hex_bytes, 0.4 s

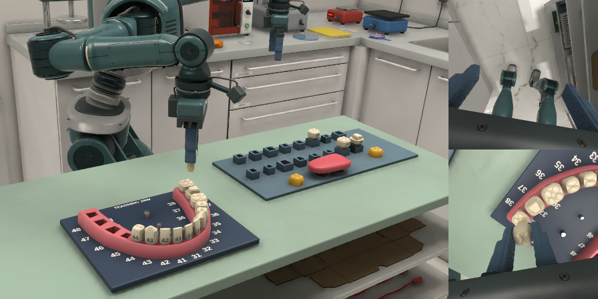R -42 437 999, 0 100 0, -6 0 -100, 23. L 180 400 1740, 0 100 0, 7 0 -100, 110. Base. Camera 560, 2 39 92, 100 -5 0

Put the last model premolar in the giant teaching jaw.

611BE081C7F87F8A7AFFF800800800800800800000800800800
